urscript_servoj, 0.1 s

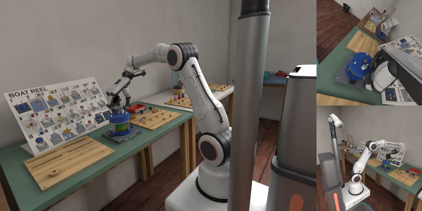R joints 13 24 75 5 103 -131, 635 9 117, 0 1 -100, 14 99 1, 11, tips 26 45 154, 25 92 157, 9 62 105, -14 57 94, -30 55 84. Torso joints 365. Base. Camera -160 533 426, 66 -69 -30, -74 -67 -8
servoj([0.2218, 0.4187, 1.3117, 0.0935, 1.8063, -2.2950])
rq_move(235)
set_thumb([0.026, 0.045, 0.154])
set_index([0.025, 0.092, 0.157])
set_middle([0.009, 0.062, 0.105])
set_ring([-0.014, 0.057, 0.094])
set_little([-0.030, 0.055, 0.084])
set_torso([0.365])
set_base([0.000, 0.000, 0.0000])

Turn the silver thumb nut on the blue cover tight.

servoj([0.2136, 0.4545, 1.2585, 0.0838, 1.8100, -2.2819])
rq_move(234)
set_thumb([0.025, 0.044, 0.154])
set_index([0.024, 0.089, 0.157])
set_ring([-0.014, 0.058, 0.093])
set_little([-0.031, 0.056, 0.084])
set_base([0.000, 0.000, 0.0007])
